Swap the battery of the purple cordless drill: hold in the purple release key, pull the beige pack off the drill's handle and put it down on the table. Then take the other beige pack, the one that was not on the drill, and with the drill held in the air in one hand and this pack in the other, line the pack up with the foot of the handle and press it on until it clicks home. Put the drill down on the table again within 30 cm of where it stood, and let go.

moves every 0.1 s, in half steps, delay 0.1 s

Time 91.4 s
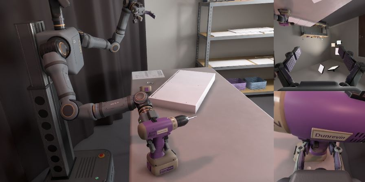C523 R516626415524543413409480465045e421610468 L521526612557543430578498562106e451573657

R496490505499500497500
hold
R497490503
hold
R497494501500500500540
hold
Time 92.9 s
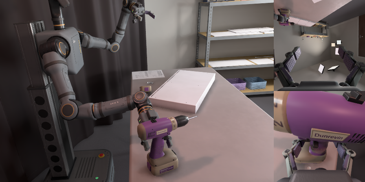C523 R516625415524543413408481465085e421610468 L520525612557543430578498562106e451573657

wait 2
R492498516501500509500
R485496539
R478482567501500509500
R473466588
R473446596
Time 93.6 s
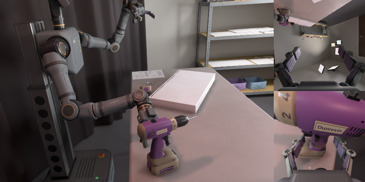C523 R515625420523544413409477465085e421611471 L520525612557543430578498562106e451573657

R473434596500500500500
R477430583
R480432567
R486440550
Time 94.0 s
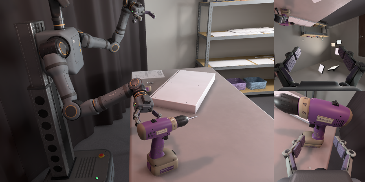C523 R511616436523545413410477464085e420616480 L520525612557543430578498562106e451573657

R489448539
R492462525
hold
hold
